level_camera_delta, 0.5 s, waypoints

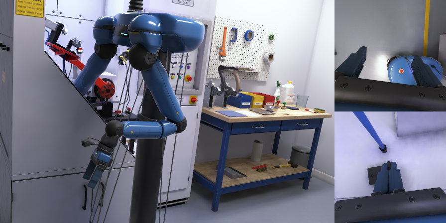R -769 699 2105, -32 82 47, 82 0 57, 5. L -245 566 1181, -33 90 -27, -40 12 91, 94. Base. Camera 1457, 2 21 98, 99 -11 0

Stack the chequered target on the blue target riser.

R499491495497499490495 L500500500 B500500500
